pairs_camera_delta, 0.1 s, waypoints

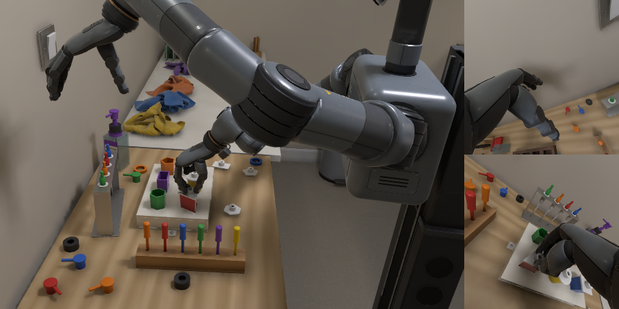R -111 89 1215, -3 88 47, -99 -10 12, 10, tips 17 32 123, 25 61 124, 6 57 124, -14 43 56. L -264 -125 846, -6 88 47, 98 -4 21, 96, tips 17 13 122, 29 -106 123, 6 -107 125, -18 -107 121. Base. Camera 764, 6 -88 -47

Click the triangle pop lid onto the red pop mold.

R: position x=+2 y=+5 z=+2 rotation rx=-0.1 ry=-0.3 rz=+0.5 grip=-10 thumb thumb_x=+2 thumb_y=+19 thumb_z=-6 index index_x=-1 index_y=-9 index_z=-3 middle middle_x=+0 middle_y=-11 middle_z=-5 ring ring_x=+0 ring_y=-1 ring_z=+0 | L: position x=+0 y=+0 z=+0 rotation rx=-0.1 ry=+0.1 rz=+0.1 | base forward=+1 left=+0 turn_left=+0.0
